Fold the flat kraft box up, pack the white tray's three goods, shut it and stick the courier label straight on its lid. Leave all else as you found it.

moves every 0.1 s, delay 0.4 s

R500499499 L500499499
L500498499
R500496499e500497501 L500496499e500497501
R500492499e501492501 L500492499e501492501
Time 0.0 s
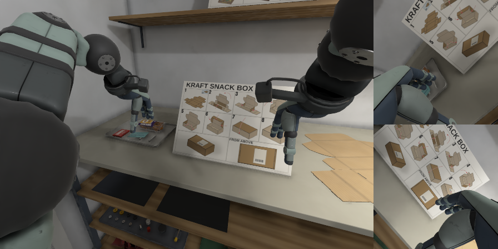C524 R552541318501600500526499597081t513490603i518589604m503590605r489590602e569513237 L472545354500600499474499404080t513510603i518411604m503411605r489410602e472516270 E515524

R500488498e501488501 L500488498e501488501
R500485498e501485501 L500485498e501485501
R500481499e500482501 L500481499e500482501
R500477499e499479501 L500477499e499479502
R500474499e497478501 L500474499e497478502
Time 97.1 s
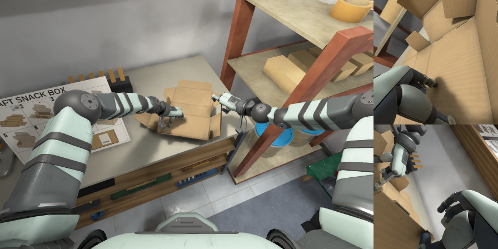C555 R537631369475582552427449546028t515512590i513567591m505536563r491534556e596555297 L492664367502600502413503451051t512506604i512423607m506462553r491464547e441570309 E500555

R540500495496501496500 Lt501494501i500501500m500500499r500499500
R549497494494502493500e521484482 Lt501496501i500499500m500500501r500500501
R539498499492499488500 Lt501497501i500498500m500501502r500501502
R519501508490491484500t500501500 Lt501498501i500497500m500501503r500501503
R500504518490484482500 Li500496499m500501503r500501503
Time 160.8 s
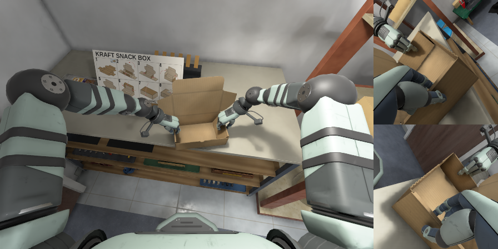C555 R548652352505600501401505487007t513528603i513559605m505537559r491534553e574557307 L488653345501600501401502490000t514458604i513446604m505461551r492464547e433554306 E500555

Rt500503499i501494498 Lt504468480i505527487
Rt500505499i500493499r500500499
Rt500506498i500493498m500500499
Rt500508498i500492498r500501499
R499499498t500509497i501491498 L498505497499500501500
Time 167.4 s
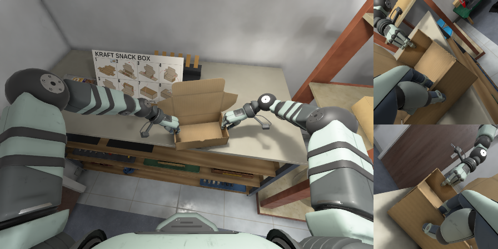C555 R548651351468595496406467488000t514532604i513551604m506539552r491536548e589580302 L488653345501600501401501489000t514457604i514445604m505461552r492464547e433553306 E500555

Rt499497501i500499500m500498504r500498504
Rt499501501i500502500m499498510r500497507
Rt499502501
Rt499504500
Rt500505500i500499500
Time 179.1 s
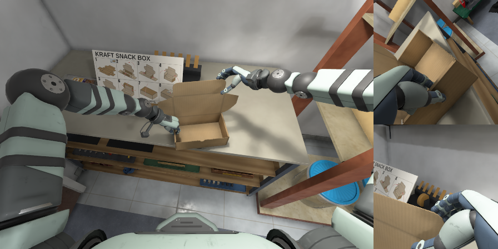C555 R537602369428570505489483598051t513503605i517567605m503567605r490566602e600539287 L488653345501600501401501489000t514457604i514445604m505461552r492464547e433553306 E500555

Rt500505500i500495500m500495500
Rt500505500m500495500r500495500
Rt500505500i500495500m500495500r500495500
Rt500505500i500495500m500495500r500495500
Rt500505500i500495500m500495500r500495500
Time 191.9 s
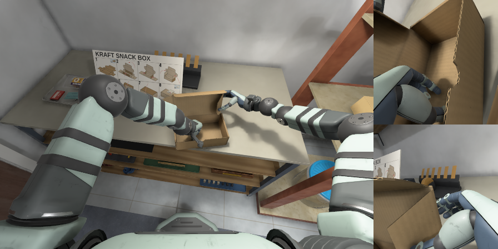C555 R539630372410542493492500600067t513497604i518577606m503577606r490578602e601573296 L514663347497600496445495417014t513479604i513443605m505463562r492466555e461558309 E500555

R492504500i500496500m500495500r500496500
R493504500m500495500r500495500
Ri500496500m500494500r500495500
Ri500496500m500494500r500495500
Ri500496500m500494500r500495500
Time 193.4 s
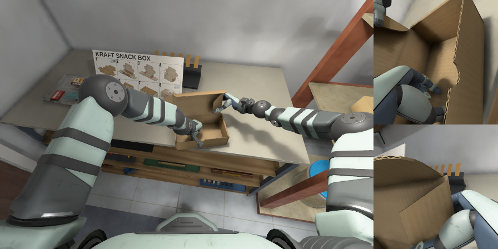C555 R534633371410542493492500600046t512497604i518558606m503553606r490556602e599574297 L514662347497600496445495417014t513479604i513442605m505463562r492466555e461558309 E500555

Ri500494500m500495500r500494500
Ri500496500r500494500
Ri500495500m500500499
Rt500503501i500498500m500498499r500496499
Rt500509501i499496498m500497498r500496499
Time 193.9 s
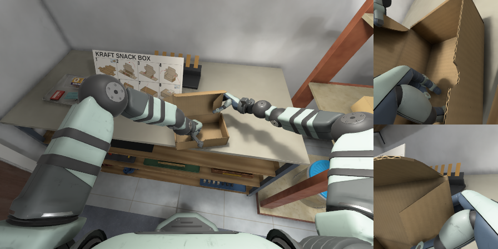C555 R534633371410542493492500600036t512497604i518548605m503544605r490547603e599574297 L514662347497600496445495417014t513479604i513442605m505463562r492466555e461558309 E500555

Rt501511501
Rt501511501i499496498m500496499 Li498476500
Ri500497498m500497498r500498500
Rt500506500i500495498m501495498r500497500
Rr500498500
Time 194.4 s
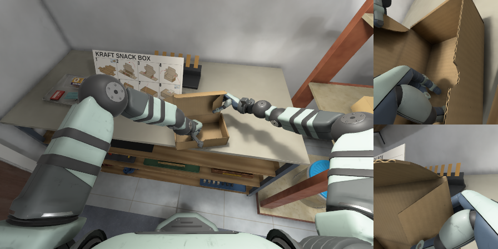C555 R534633371410542493492500600032t512498605i518544605m503543605r489541602e599574297 L514662347497600496445495417014t513479604i513442605m505463562r492466555e461558309 E500555

Rt500515498i499490498m501493499
Rt500515497
hold
R501500500t500509498m500497498
Rm500497498
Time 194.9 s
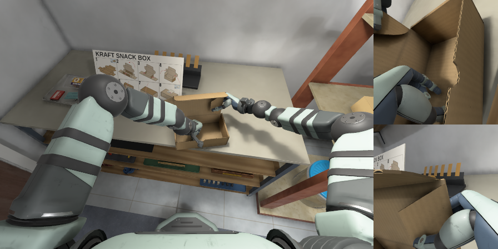C555 R534633371410542493492500600017t513509606i517539603m504538604r489538602e599574297 L514662347497600496444495417014t513479604i513442605m505463562r492466555e461558309 E500555

hold
R500500500m499497498 Li499482499
Li499483499
Ri500498499 Li499484499
R502500501t500504499i500499499m500499499 Li499485500
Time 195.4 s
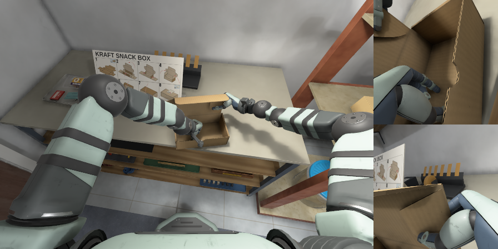C555 R534633371410542493492500600005t512517604i516534602m505535604r489538602e599574297 L514662347497600496445495417016t513479604i512438606m505463562r492466555e461558309 E500555

R506500500t500499500i500501500m501500500 Li499486500
R508500500m500501500r500501500 Li500487501
R510500500t500499500m500501500 Li500489501
R510501500t500499500i500502501r500502500
R509501500i500506502m501504501r500504500 Li499490500
R512500499t501498500i500514502m501507500r500507500 Li499491500
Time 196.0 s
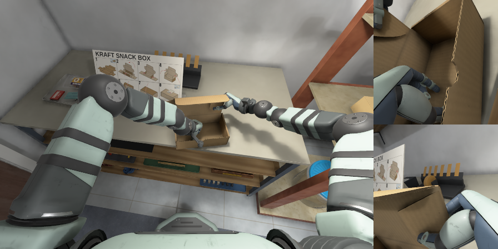C555 R536632370410542493492500600006t512516604i516534602m505535604r489538602e600574297 L514662347498600496444495417017t513480604i512437606m505463562r492466555e461558309 E500555

R516499499t501496500i500524500m501515501r499514500 Li499491500
R520499498t501493500i501526499m500520501r499522501 Li500492501
R523499496t500491500i501522501m499520501r500516500 Li500492501
R525499496t500491500i501517502m499515500r501515500 Li500493501
R526498498t500490500i501512501m499513499r501511500 Li500494501
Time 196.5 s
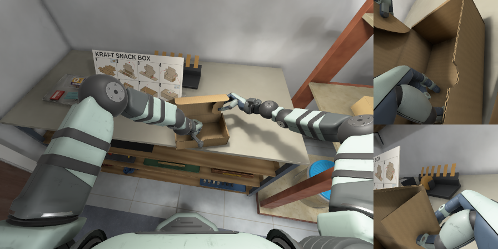C555 R541632370410542493492500600016t512513604i516541605m506542605r489543602e602574295 L514662347498600496445496417016t513480604i512438606m505463562r492466555e461558308 E500555

R529499499t500490500i500511500m499512499r501513500
R533499500t500489499i500511500m498512499r500514500 Li500495501
R535500501t500492499i500509500m498510500r500512500
R536499502 Li500496501
R525500501t500499500
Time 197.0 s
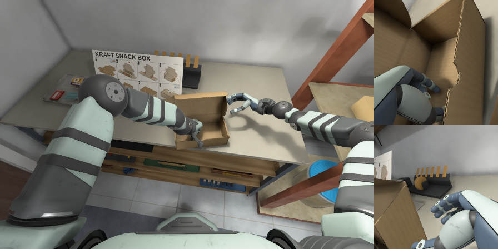C555 R554632369410542493492500600056t513501604i518570605m505569605r489568603e606574291 L514662347498600496445496417016t513480604i512439606m505463562r492466555e461558308 E500555

R510500500t500502501 Li500496501
Li500497501
Rt500503501
Rt500503500
Rt500503500 Li500498501
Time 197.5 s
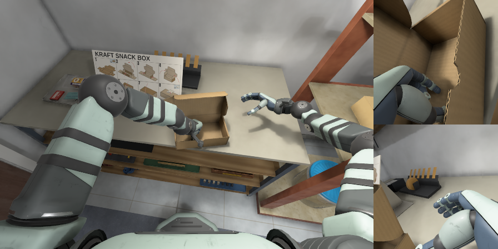C555 R570631369410542493492500600076t513491604i518580605m503580605r490581603e609579287 L514662347497600496445496417015t513480604i512440606m505463562r492466555e460558308 E500555

Rt500503500
R498499499t500502500 Li500498501
Li500498501
Li500499500
hold
hold
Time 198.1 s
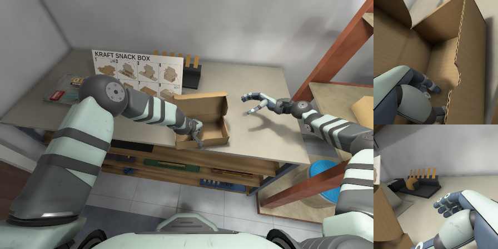C555 R570631369410542493492500600071t513496604i518580605m503580605r490581603e609579287 L514662348498600496445496417015t513480604i512440606m505463562r492466555e460558308 E500555

R497498492507494494500t500502500i500496500m500497500r500499500 L496497494t500501500
R494496483515488488500t500506500i500492500m500494500r500496500 L495484493
R493494478518485485500t500509500i500489500m500491500r500492500 L496471496
R493494476518485485500t500511500i500489500m500489500r500490500 L497464495i500502500
R494495476518485485500t500511500i500489500m500489500r500489500 L499459488
R494496477518485486500t500511500i500489500m500489500r500489500 L497457481500500500500e488467489
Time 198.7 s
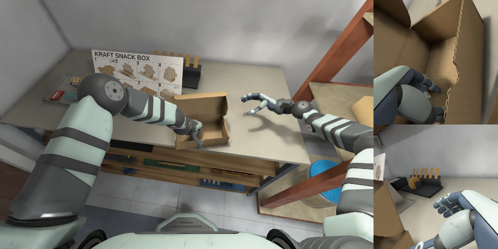C555 R569631366413548491486494599067t513499605i517578605m503579605r490581603e609577286 L513661346496600495445493417016t513480604i512439606m505463562r492466555e460557307 E500555

R493496477518485486500t500510500i500495500m500489500r500489500 L483461480503503498500
R493496477518485485500t500509500i500496500m500495500r500495499 L466469483505506495500
R492495477518485485500t500503500i500497500m500496500r500494499 L453477485507508493500
R492496477518485485500t500504500 L448482487508509492500
R493497477518485485500t500503499m500497500e494475497 L446484488508510492500
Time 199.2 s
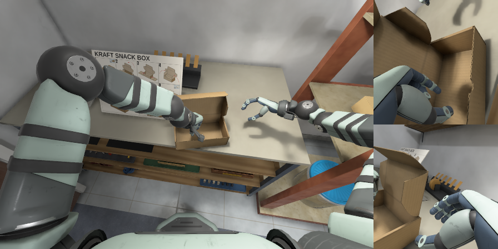C555 R567630354432572490456470585036t513514605i517561605m503563605r490566603e611565285 L512641340496600495444494417016t513480604i513441606m505463562r492466555e456541303 E500555

R494497477518485485500t500501500m500499500r500500501e493475497 L447484489509510492500
R495497476518485486500t500503499i500499500m500499500r500499500e489474499 L447485489509509492500
R495498478516486487500t499500500m500501500r500499500e487476500 L451486489508509493500
R496499486510491491500t499500500 L469492492505506495500
Rt500499500 L489497497
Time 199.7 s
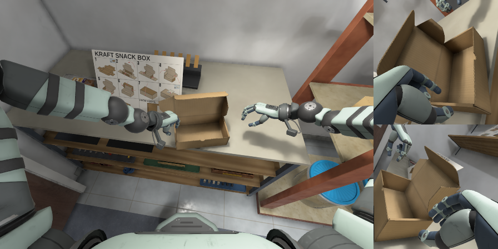C555 R565629344453588501430462560025t513521605i517558605m503558605r490559602e609549283 L490631335508599507434511426016t513480604i513441606m505463562r492466555e425533294 E500555

hold
hold
hold
R499498498
L498499497
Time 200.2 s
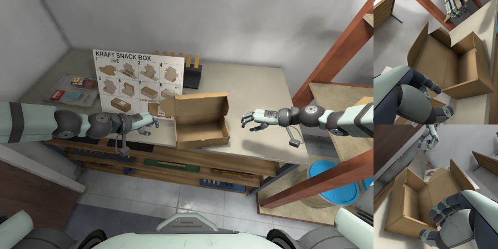C555 R564629337469594514414466538023t512521604i517557605m503558605r490558602e605539283 L472625332520597517427526436016t513480604i513441606m505463562r492466555e400539279 E500555

L498499497
R500500499
hold
hold
hold
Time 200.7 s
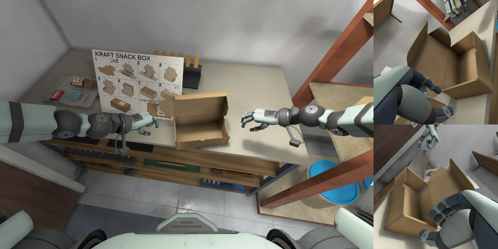C555 R564629337469594513414466538024t513521604i517557605m503558605r490558602e605539283 L471625331519597517427526436016t513480604i513441606m505463562r492466555e399538278 E500555

Lt500501501i500497500m500500501
Lt500513502i500484499m499498508r500501505
Lt499530498i501469495m498478530r499493525
Lt500543488i503458487m497445532r497460541
Lt500539484i504465486m499432520r498435532
Lm500448502r499434511
Li503490493m501475494
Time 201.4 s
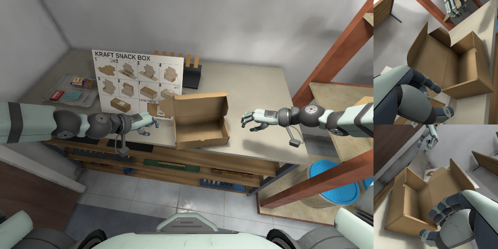C555 R564629337469594513414466538024t513521604i517557605m503558605r490558602e605540283 L471625331519597517427525436020t512483606i513437606m505463564r492466556e399538278 E500555

Lt500504496m500489495
Lm500494497r500490495
R487501500499503497500 L498500504498497496500t500497502i500504504m500502503r500501503
R465505503495508492500 L494500512493491488500t500493505i500508507m500508507r500506506
R448508504491512487500 L491500517489487482500t500490508i500511509m500511509r500512509
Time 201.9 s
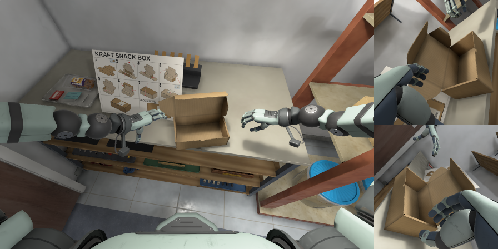C555 R564629337469594513414466538024t513521604i517557605m503558605r490558602e605540283 L471625331519597517427525436080t512529592i516393592m503397595r489403595e399538278 E500555

R441510504491514485500 L489501519488486480500t500490507i500512508m500512508r500512508
R443510503491514486500 L489501519488486480500t500492505i500512507m500512507r500512506
R445509503491514486500 L491501518488486481500i500512506m500512505r500512504
R453513505493512488500 L493500517489486481500t500495503i500511505m500512503r500512502
R465520509495508492500 L493500517489486481500t500494503i500510503m500511501r500510501
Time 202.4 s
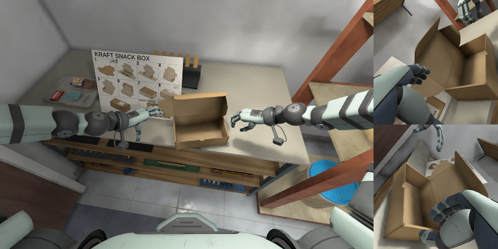C555 R552631338480598509415478548024t513521604i517557605m503558605r490558602e593534288 L470625336532594511439529426080t512525594i518397596m503397598r489398596e396543278 E500555

R479527512497505495500 L493501518488486481500t500493504i500509502m500510501r500510500
R491530515 L494502519488486481500t500493503i500508500m500510500r500510500
R498532513500501500500 L495502518489486481500t500492502i500509500m500511500r500511500
R501534508 L494501517488486481500t500490502i500510500m500511500r500511500
R501531503 L493501517488486481500t500490501i500511500m500511500r500512500
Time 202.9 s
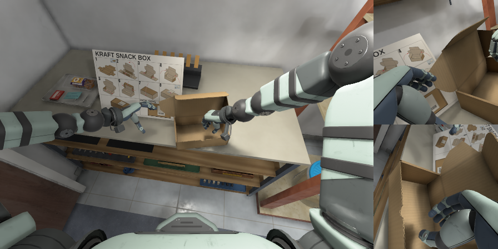C555 R528638341503600497426505567024t513521604i517557605m503558605r490558602e564530297 L466626345562579504471527408080t512515601i518414605m503415605r489417602e393553278 E500555

R500526501 L493501517488485480500t500490500i500511500m500511500r500512500
R500520501 L495501512491488485500t500490500i500511500m500512500r500511500
R501516500 L498500505496494493500t500489500i500511500m500507500r500505500
R501511498 Lt500489500i500505500m500505500r500504500
Ri500502501 L501499499t500489500i500506500m500503500
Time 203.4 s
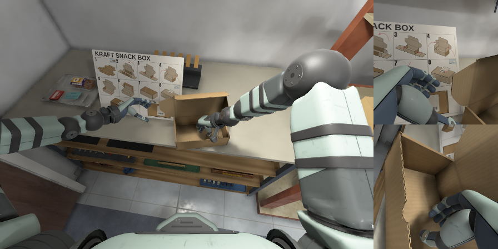C555 R525654347505600495428507569024t513521604i517557605m503558605r490558602e559545305 L463626354582557507500511401063t512504605i518427606m503430605r490431602e392562280 E500555

Lt500489500i500503500m500503500
Ri501503501 Lt500495500i500502500m500501500
Ri501504501 Lt501491498i500506498m500504499
Ri501505502m500503502 Lt500498500i500501500m500501500
Lt500496500
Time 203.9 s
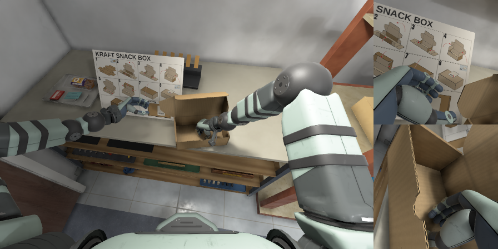C555 R524662348505600497428506569022t513521604i517555604m503556604r490558602e558551307 L462626359590542513515500401034t512488605i518442606m504442605r490443602e393565281 E500555

Ri500506502m500504502 L503499501t501491498i500503499m500502499
L503499501t500499500i500499500m500499500
Ri501507502
Rm500504502
Ri501508502m500505502 L501499500
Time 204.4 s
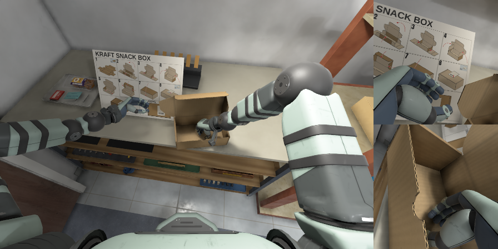C555 R524661349504600497428505569021t513521604i518555605m503556605r490558602e558551307 L462626360590543513515500401020t513478604i518446605m504446605r490444602e393565282 E500555

hold
Ri500509502 L505509507
L511523517
L518525523
Ri501509501 L523514524
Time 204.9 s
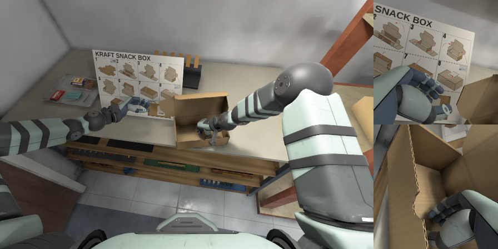C555 R524661349504600497428505569022t513521604i518555605m504556605r490558602e558551307 L462626360590543513515500401019t513477604i518445605m504445605r490444602e393565282 E500555

L524504515500500500500
Ri501510501 L524500501
Rm499505501 L518499488
Ri501511502 L511499479e493500494
L508499475
